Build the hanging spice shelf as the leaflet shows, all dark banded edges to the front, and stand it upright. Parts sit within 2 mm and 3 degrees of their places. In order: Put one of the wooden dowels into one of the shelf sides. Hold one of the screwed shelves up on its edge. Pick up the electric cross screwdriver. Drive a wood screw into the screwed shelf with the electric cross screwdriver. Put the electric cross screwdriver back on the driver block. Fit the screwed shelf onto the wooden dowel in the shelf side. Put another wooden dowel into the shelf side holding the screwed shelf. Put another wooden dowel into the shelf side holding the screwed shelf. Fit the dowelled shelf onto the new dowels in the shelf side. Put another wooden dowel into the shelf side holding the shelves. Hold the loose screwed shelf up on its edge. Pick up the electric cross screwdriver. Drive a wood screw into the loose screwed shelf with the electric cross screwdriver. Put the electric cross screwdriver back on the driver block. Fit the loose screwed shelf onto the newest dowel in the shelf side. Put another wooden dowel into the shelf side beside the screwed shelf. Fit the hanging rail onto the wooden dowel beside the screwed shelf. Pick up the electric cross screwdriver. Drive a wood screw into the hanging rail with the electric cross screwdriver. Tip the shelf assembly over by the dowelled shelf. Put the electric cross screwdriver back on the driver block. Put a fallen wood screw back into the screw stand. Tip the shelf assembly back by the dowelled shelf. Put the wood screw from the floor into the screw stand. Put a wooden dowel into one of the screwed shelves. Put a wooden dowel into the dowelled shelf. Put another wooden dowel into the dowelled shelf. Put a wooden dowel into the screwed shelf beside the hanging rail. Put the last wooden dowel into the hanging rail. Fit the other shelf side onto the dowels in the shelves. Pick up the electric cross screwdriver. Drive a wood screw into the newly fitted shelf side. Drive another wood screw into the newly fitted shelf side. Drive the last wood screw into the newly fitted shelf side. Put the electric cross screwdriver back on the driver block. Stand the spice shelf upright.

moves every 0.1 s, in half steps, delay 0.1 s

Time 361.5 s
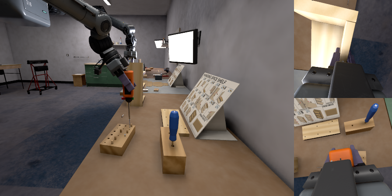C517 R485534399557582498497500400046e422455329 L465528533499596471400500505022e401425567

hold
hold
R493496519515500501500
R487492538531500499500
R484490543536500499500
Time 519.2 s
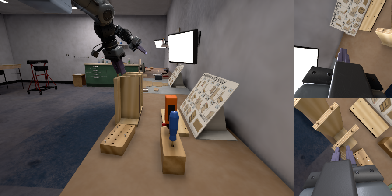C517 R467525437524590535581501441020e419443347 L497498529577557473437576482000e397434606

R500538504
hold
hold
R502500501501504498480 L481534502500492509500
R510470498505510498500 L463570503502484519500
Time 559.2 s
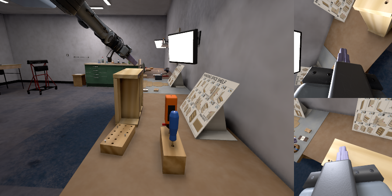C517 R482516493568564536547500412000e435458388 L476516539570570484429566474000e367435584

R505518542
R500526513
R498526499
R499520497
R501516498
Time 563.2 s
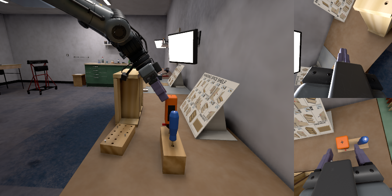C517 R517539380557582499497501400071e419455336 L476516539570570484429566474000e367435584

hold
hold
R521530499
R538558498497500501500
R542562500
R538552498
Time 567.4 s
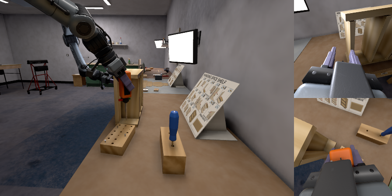C517 R476537402547582532557500418046e406449320 L451551509598514484481524405045e347478545

R449538520500482500500 L471540469469484486500
R475526510500490500500 L472540469471484486500
R494508504 L472538471473486487500
L483522479481490493500
L494508493494496499500
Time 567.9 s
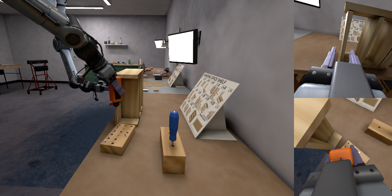C517 R470542405544582536564499424046e404451320 L444560501600500494494500400045e347487517

hold
hold
hold
hold
hold
hold
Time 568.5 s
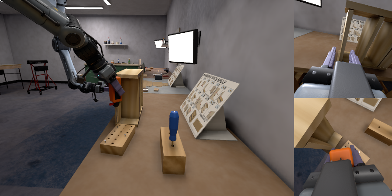C517 R469543405544582536564500423046e404451320 L444560501600501495495500400045e347487517

hold
R501498498 L504498500
hold
R503498499
L500500500
R500498500
hold
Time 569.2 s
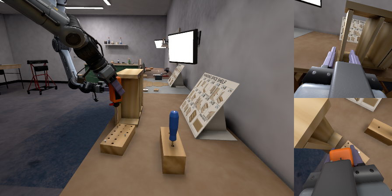C517 R470542405544582536564500423046e404451320 L444560501600501495495500400045e347487517

R500506500
R502514501
R502516501
R500512500
R498510499
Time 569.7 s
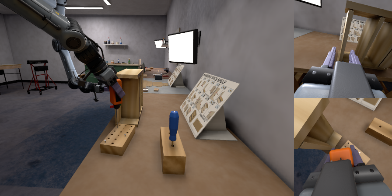C517 R470545405544582536564500423046e404452321 L444560501600501495495500400045e347487517

R498512499
hold
R498508499
hold
hold
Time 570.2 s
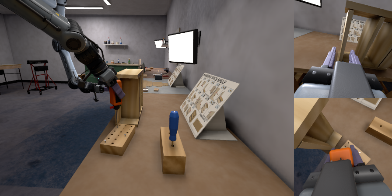C517 R470546405543582536564500424046e404453322 L444560501600501495495500400045e347487517

hold
hold
hold
hold
R500500500
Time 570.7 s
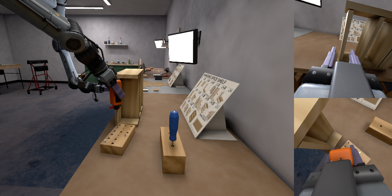C517 R470546405543582537564500424046e404453322 L444560501600501495495500400045e347487517

R500490500
R500478500
R502468501
R503458499
R502452501
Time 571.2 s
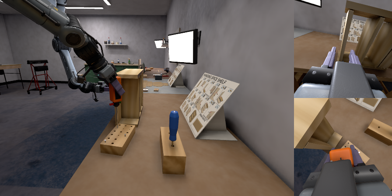C517 R470540405544582536564500423046e404450319 L444560501600501495495500400045e347487517

R503450499
R500454500e507474486
R500470500
R500488500
hold
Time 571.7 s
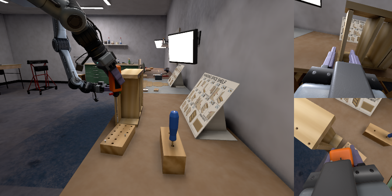C517 R470531405544582536564500424046e405445317 L444560501600501495495500400045e347487517

hold
R500456500500496500500
R499412502502490501500
R502394501500488500500
R500396504500488500500
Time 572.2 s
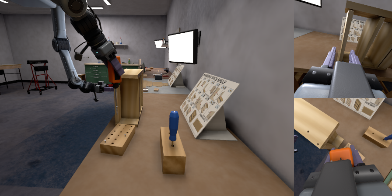C517 R470516405542582539568500427046e405439313 L444560501600501495495500400045e347487517

R499394506500488500500
R500394504500488500500
R498394504500488500500
R499394506500488500500e520458496
R499398517500486500500e531462505
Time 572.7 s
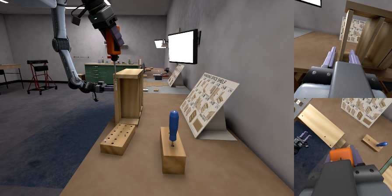C517 R469487407537582543576500435046e409427310 L444560501600501495495500400045e347487517

R499404530500484500500
R499418555500482500500
R497436578500480500500
R497464596500480500500
R497488600500480500500
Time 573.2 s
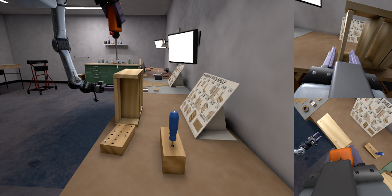C517 R469469423529582549586500449046e425426322 L444560501600501495495500400045e347488517

R496504602500482500500e567512578
R497512596500484500500e557498571
R497526578500486500500e540502556
R499536555500490500500e522516539
R498526528e508518521
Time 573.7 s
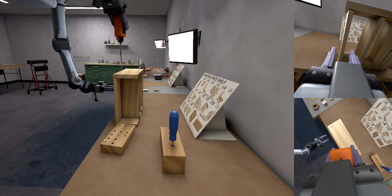C517 R468475446522582552592500462046e439429339 L444560501600500495495500400045e347487517

R498508508e501506503
hold
hold
hold
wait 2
R500502500
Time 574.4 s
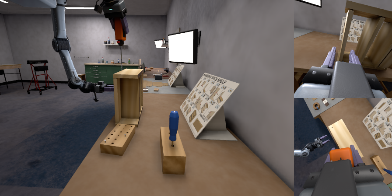C517 R468476447522582553593500462046e439429340 L444560501600501495495500400045e347487517

R500506500
R498506499
R498504499
R501504498
R501506498
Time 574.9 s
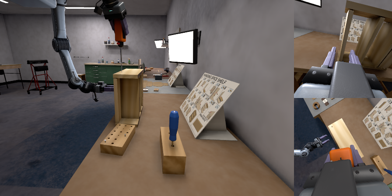C517 R468478447522582552593500462046e438430340 L444560501600501495495500400045e347487517

R500506500
R500506500
R499506502
R499508502
R499510502498498499500
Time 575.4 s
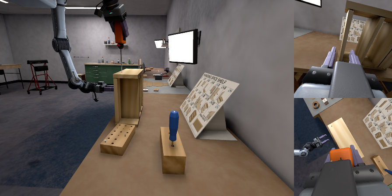C517 R467480448522582552593500462046e438432340 L444560501600501495495500400045e347487517

R499510502
R500506500
R500502500
hold
hold
